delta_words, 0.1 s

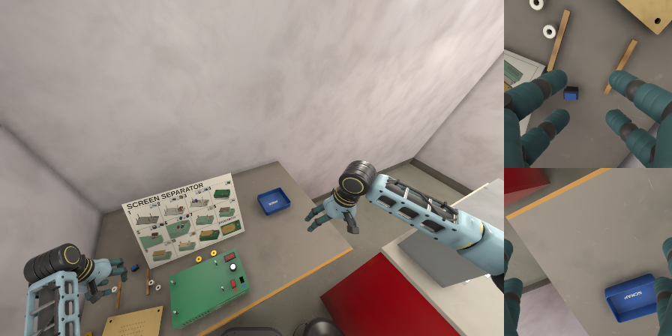R 257 519 283, 0 100 0, -100 0 0, 112, tips 19 -66 131, 19 66 131, -19 66 131, -19 -66 131. L -460 656 152, 3 100 7, -70 7 -71, 31, tips 19 24 131, 19 -24 131, -19 -24 131, -19 23 131. Base. Head 0 43. Camera 786, 0 68 73, 100 0 0

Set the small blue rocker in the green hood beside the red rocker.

R right 0t500500500i500500500m500500500r500500500 L left 7 down 13 away 16 close 2t500500500i500501500m500500500r500500500 B500500500
